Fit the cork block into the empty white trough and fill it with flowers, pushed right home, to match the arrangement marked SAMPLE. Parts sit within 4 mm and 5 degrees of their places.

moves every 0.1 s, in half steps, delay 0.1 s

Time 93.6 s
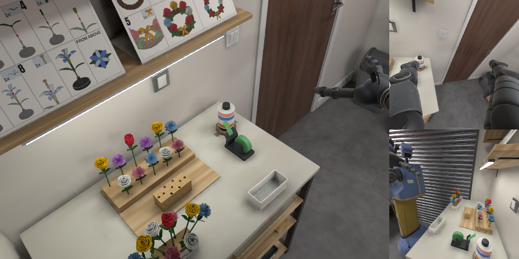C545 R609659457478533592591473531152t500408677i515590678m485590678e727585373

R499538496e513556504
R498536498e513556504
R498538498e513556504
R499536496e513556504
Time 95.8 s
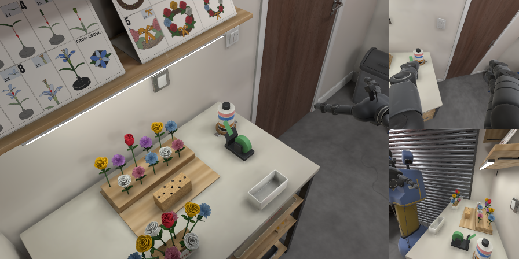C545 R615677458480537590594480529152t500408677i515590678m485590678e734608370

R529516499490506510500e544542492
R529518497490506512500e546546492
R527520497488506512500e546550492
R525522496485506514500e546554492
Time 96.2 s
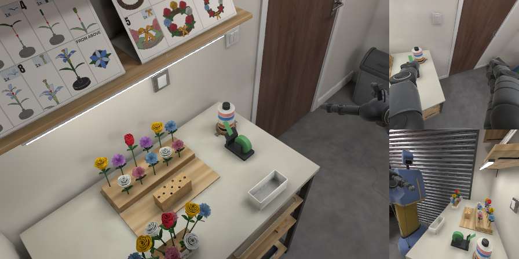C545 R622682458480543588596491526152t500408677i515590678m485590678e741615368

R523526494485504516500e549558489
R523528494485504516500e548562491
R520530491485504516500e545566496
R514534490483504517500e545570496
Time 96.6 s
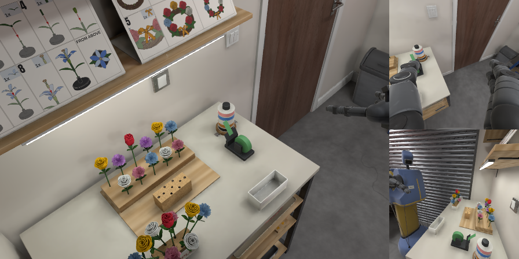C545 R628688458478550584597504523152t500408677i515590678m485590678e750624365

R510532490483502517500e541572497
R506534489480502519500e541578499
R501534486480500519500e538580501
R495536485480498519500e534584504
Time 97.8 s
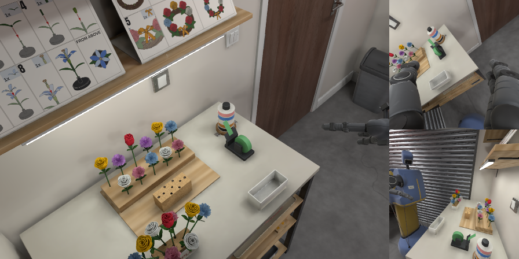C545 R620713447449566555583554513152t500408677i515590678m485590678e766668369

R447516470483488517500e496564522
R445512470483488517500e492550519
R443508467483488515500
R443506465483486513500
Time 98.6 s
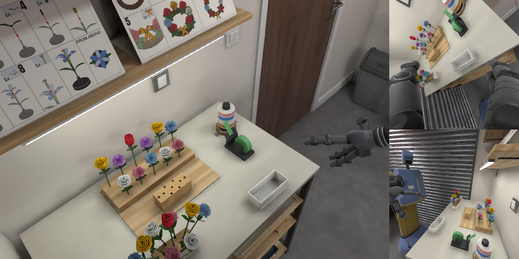C545 R597719433426562525566575510152t500408677i515590678m485590678e760697384

R452498465488486508500
R454496465488486508500e494486511
R457494468488486508500e499474504
R456490462488486508500e494484509
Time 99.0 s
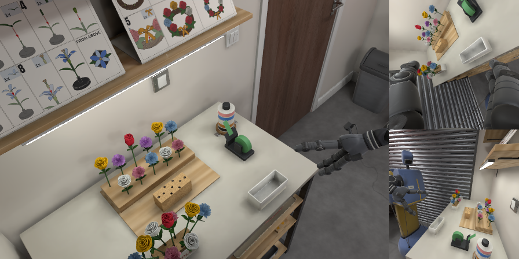C545 R587720426420559513560579509152t500408677i515590678m485590678e754706392

R459492466491488506500e490504512
R467494472493488507500e490506510
R472494475493490505500e497504504
R478492476493492503500e497502504
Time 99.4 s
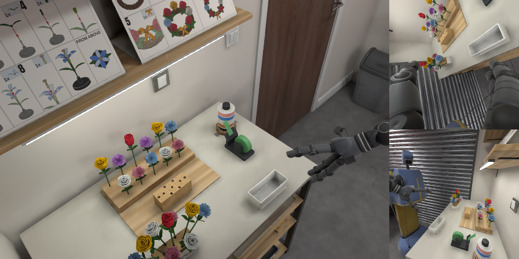C545 R578718419417556501555583509152t500408677i515590678m485590678e750706397

R480492478495492503500e495504505
R481494480495492503500e495502505
R486496485
R490496488498496502500
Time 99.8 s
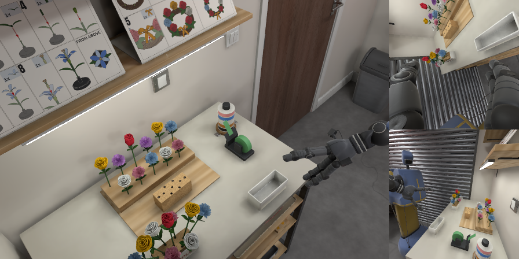C545 R574717414416553493553584509152t500408677i515590678m485590678e747708400

R494496491
hold
R499496496
hold
hold
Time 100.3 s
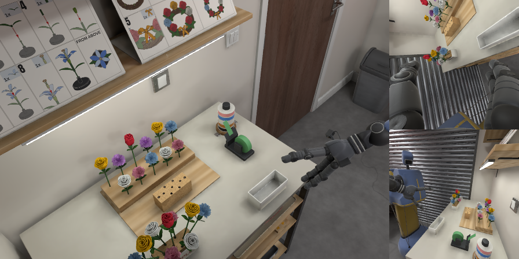C545 R573717413415553491552585508152t500408677i515590678m485590678e746708401

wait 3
R497496493
hold
R499496496
hold
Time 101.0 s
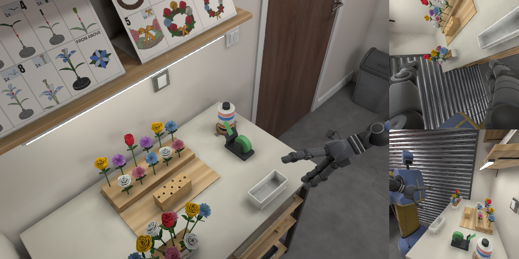C545 R573717412415553491552585509152t500408677i515590678m485590678e746708401

hold
R477496502499502496500t500505500i500495500m500495500
R454494506497506493500t500512500i500488500m500488500
R435498510496510489500t500511500i500489500m500489500
R429498509496512487500t500510499i500490499m500490499
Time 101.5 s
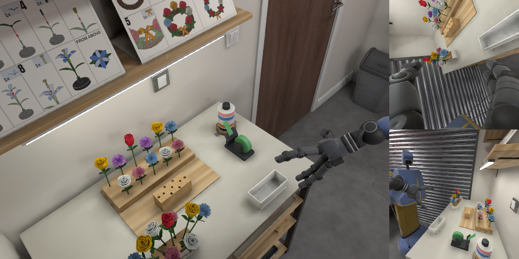C545 R566717414417555492555583505142t500417677i515581679m485581679e738712408

R425498509497514485500t500507499i500489499m500489499
R421498510495516483500t500506500i500489500m500489500
R417502511493518480500t500506500i500488500m500488500
R412506512494520479500t500507500i500487500m500487500
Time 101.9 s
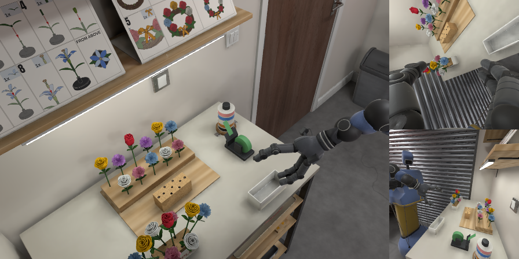C545 R550717417423564498564576496120t500426677i515568678m485568678e712715426

R412506514492522476500t500508500i500488500m500488500
R414506515492524476500t500508500i500495500m500495500e363448548
R420508514494522477500t500508500i500496500m500496500e384430536
R426508513494520477500t500509500
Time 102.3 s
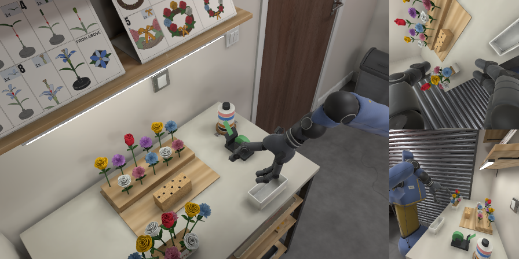C545 R531720421435576503574564480099t500435677i515557678m485557678e679707439

R424512515494522477500t500499500e407400518
R418512517492524476500t500507500i500491500m500491500e403386509
R411516518492524476500t500504500i500499500m500499500e392388501
R409522518491524474500t500506500i500497500m500497500e384388491
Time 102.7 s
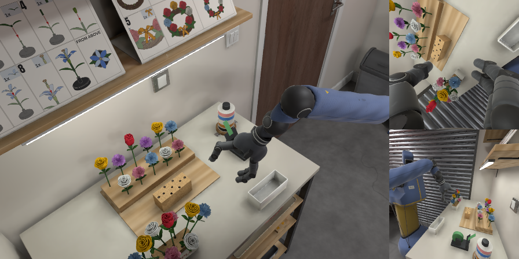C545 R513724425451587507580548464088t500441677i515552678m485551678e656686444

R409524520491524474500t500501500i500504500m500504500e378382478
R407526521491526474500e372386466
R411528522492524476500e370396456
R412530523492522476500i500501500e365414449
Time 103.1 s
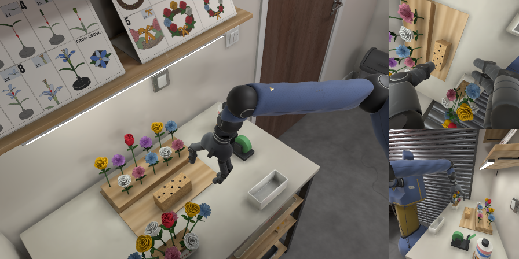C545 R493731430472596506580527446087t500444677i515554678m485554678e628660439

R418532524494522479500e363456450
R418540524493522480500
R421550522493520480500
R428564517495518481500e361506438
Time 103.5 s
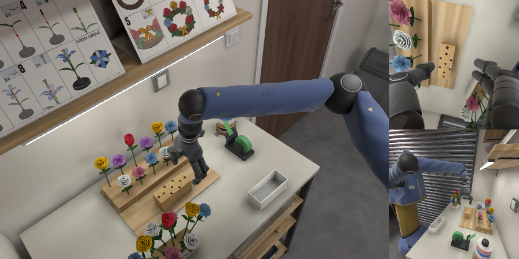C545 R476740436490599502573509432088t500444677i515554678m485554678e598649428

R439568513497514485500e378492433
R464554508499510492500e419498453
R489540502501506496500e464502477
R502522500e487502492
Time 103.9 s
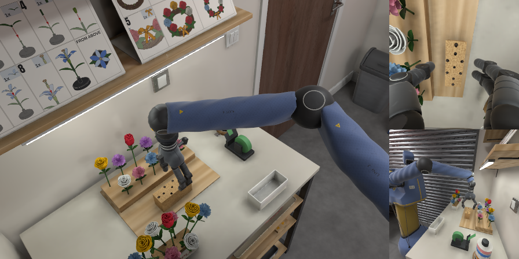C545 R465753438501600500567499425088t500444677i515554678m485554678e573649415

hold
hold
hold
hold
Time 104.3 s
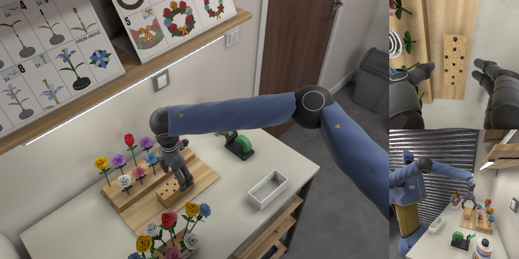C545 R466755439500600500566500425088t500444677i515554678m485554678e572648414

hold
hold
R511504508500498500500t500505500i500495500m500495500e502498500
R521514516e508492501
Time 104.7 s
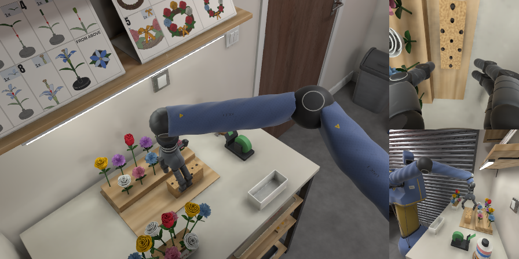C545 R466756439500600500567500425088t500444677i515554678m485554678e572648414

R522524514t500505500i500495500m500495500e507504507
R513532508t500505500i500495500m500495500e502522511
R505534505t500505500i500495500m500495500e496528509
R502530500t500505500i500495500m500495500e493524505
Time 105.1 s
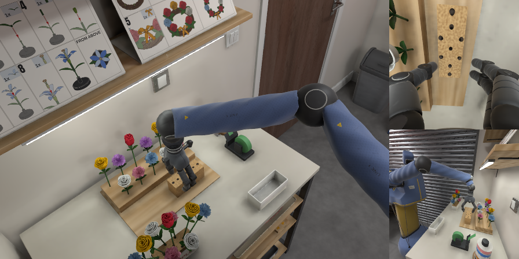C545 R470762442500600500567500426075t500451677i515548678m485548678e574648416

R501514496t500500499i500495500m500495500
Rt500499500i500495500m500495500
Ri500495500m500495500
Ri500495500m500495500
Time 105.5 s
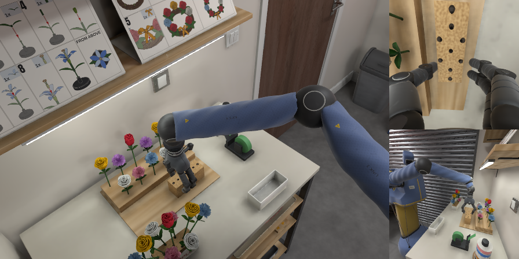C545 R470765442500600500567500426068t500452676i515542678m485543678e574650417

R498498498i500495500m500495500
Ri500495500m500495500
Ri500495500m500495500
Ri500495500m500495500
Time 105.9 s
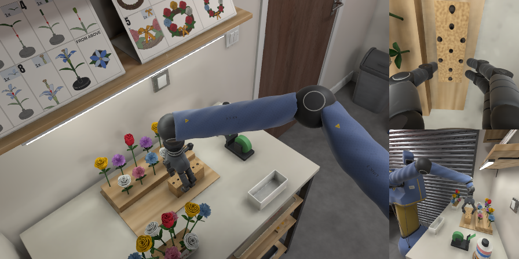C545 R470765442500600500567500426063t500451677i515537678m485537678e574650417

Ri500495500m500495500
Ri500495500m500495500
Ri500495500m500495500
Ri500495500m500495500
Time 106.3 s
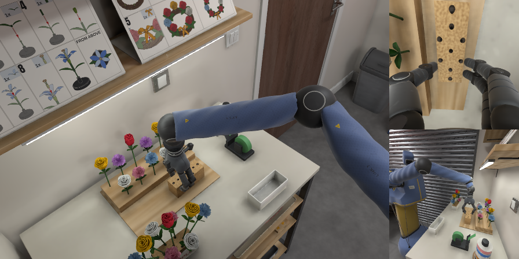C545 R470765442500600500567500426056t500451677i515530678m485530678e574650417

Ri500495500m500495500
Ri500495500m500495500
Rt500505499i500497499m500497499
Rt500515498i500491497m500492497
Rt500524495i500485495m500486495
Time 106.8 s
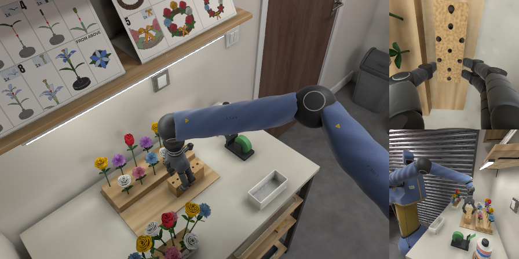C545 R470765442500600500567500426053t500452677i515527678m485527678e574650417

Rt500525494i500483494m500483494
Rt500526494i500482494m500482494
Rt500525495i500481494m500481494
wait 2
R503478496
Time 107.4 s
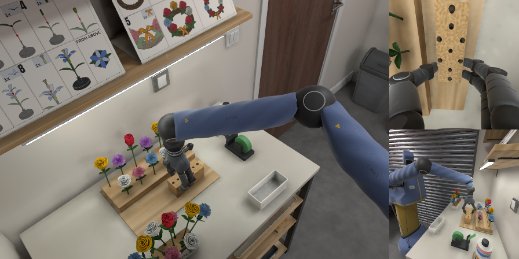C545 R470765442500600500567500426050t500454676i515526678m485527678e574650417

R509456496
R528436493
R547428488
R568432484500502500500e562434503
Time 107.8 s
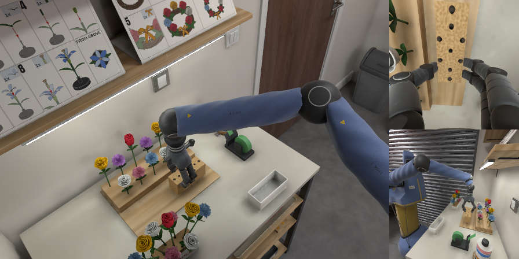C545 R473757442500600500567500426050t500454676i515527678m485527678e578645417

R583444481e575432503
R592454476e587452514
R596464477498502498500e590472520
R598474477e589480522
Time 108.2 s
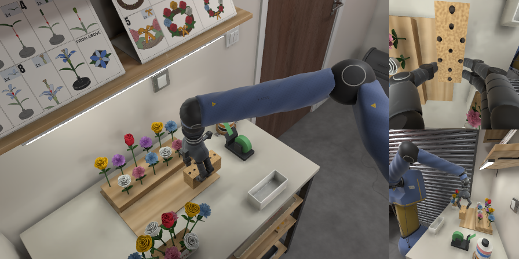C545 R490745438499600501566501425050t500454676i515527678m485527678e597631419

R598480477498502498500e592484521
R600486476e594490517
R600492476498502498500e593494515
R600496476498502498500e593498513
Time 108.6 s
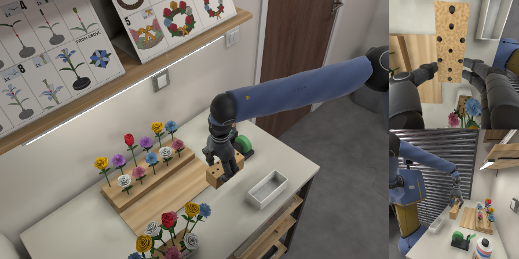C545 R512741434499600501565501424050t500454676i515527678m485527678e620626424

R600500476498502498500e593502513
R600504476498502498500e592506511
R596508477e588506506
R581512480e574512505
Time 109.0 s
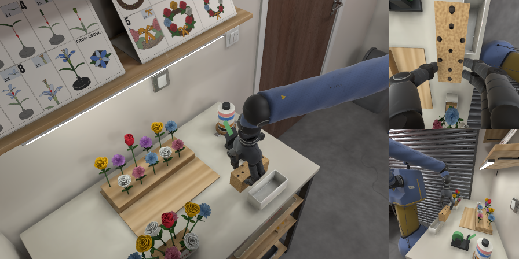C545 R535741429499600500564501423050t500454676i515527678m485527678e641626426

R562514485e556514506
R534512490e530512505
R511510494e509510506
R501506496e499506504
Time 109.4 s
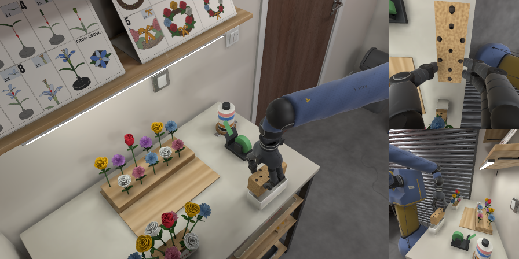C545 R549744426499600500564500423050t500454676i515527678m485527678e654628427

Re500504502
hold
hold
hold
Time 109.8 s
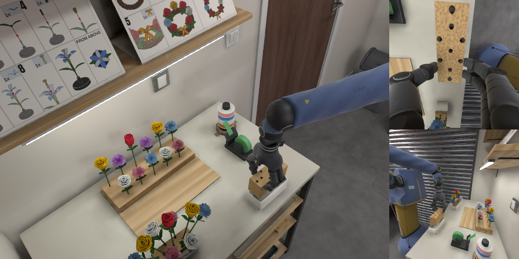C545 R549746426500600500564500423050t500454676i515527678m485527678e654628427

hold
R500498498
R502502498502502498500
R504506499
R504506501502500498500
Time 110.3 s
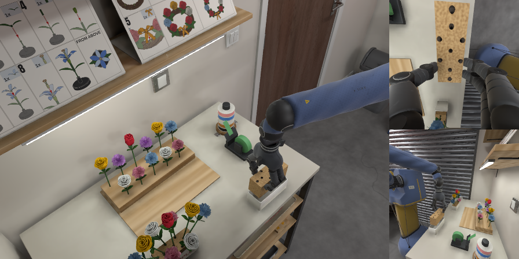C545 R549746426500600500563500422050t500454676i515527678m485527678e654628427

R504506501503500496500
R502506498
R500508498
R500508498
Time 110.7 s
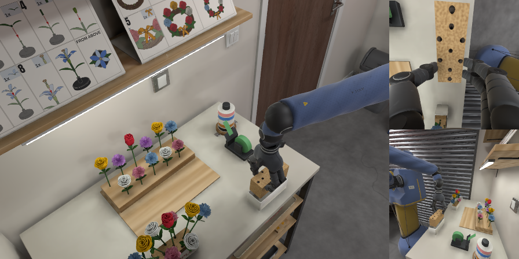C545 R550748427502600501563500422050t500454676i515527678m485527678e653629428

R500508498502500498500
R500508498
R498506498
R498506498
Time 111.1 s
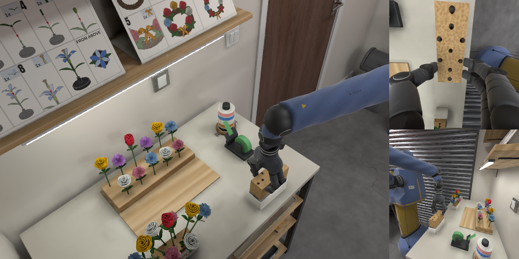C545 R551751427503600502563500422050t500454676i515527678m485527678e652630428

R499508496
R501508496
R500508498
R498508498
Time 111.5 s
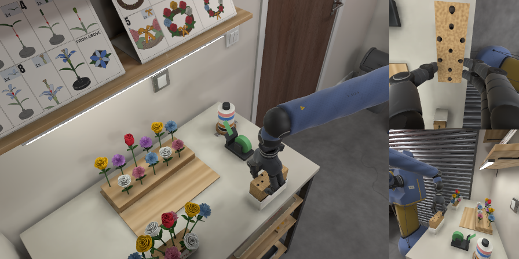C545 R551753427503600502563500422050t500454676i515527678m485527678e652632429

R498508498e501506504
R498508498e502504502
R499508496e501508504
R499508496e501510506
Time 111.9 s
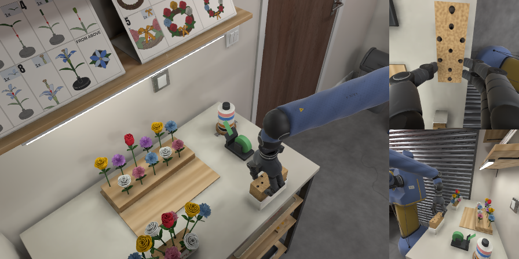C545 R551756427503600502563500422050t500454676i515527678m485527678e651632430

R498506498e501506504
R500506498
R500506498
R498508498
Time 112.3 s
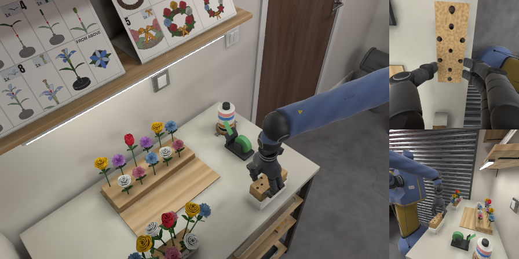C545 R551758427503600502563500422050t500454676i515527678m485527678e651633430

R498508498
R498508498
R498508498
R500508498
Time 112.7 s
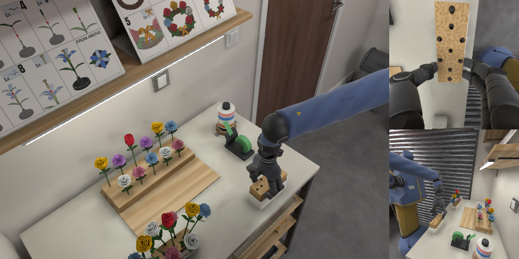C545 R550761427503600502563500422050t500454676i515527678m485527678e650635431

R501508496
R499508496
R498508498
R498506498t500524495i500480493
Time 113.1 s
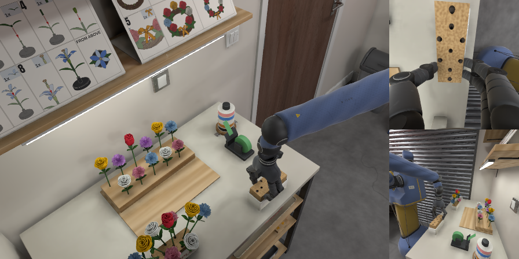C545 R551763427503600502563500422050t500454676i515527678m485527678e650637432

R500506498
R500508498
R500496498
hold
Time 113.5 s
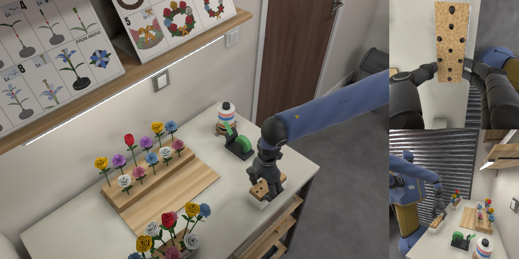C545 R551765427503600502563500422050t500454676i515526678m485526677e649638432

hold
R499496496
hold
hold
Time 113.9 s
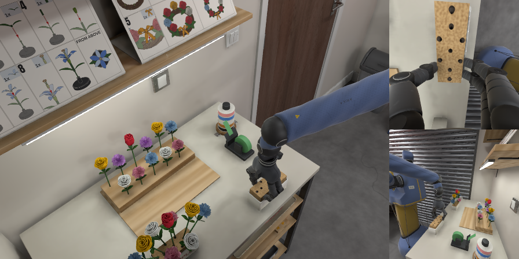C545 R551765427503600502563500422050t500454676i515526678m485526677e650638432

R500498498
R500502498
R500506498
R498508498
R498496498
